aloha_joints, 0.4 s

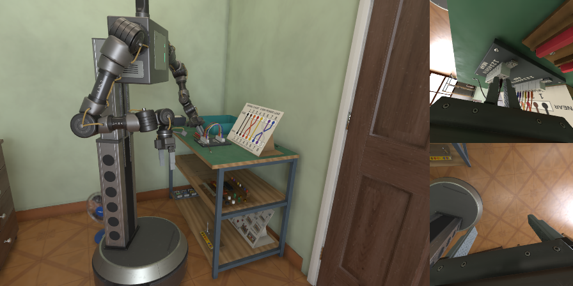R joints -29 9 -3 133 -35 -100 6, 224 -274 859, 11 -19 -98, 56 -80 22, 110. L joints 17 74 -90 105 16 -1 47, 317 385 837, 51 -48 -71, 68 73 -1, 12. Torso joints 888. Base. Camera 459 -1265 1265, -3 96 -28, 100 5 5
[0.300, 1.294, -1.577, 1.834, 0.287, -0.013, 0.823, 0.11, -0.511, 0.149, -0.046, 2.318, -0.608, -1.741, 0.104, 1.00, 0.888, 0.000, 0.000, 0.000]

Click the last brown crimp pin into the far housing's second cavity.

[0.297, 1.334, -1.577, 1.872, 0.282, -0.017, 0.822, 0.18, -0.512, 0.151, -0.047, 2.318, -0.610, -1.741, 0.108, 1.00, 0.888, 0.000, 0.000, 0.000]
